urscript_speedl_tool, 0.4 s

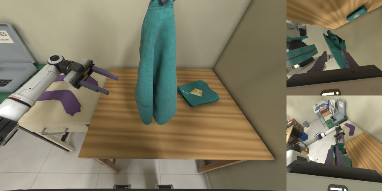R 44 26 273, -78 62 9, 43 43 79, 7. L -133 296 319, 92 12 -37, 38 -21 90, 64. Base. Head 0 49. Camera 542, 0 75 66, 100 0 0

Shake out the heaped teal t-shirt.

speedl(in_tool([0.000, 0.000, 0.000, 0.00, 0.00, 0.00]), a=5) # right
rq_move(239) # right
speedl(in_tool([-0.016, 0.032, 0.056, 0.39, 0.20, -0.19]), a=5) # left
rq_move(127) # left
set_base([0.000, 0.000, 0.000])
set_head([0.00, 0.00])
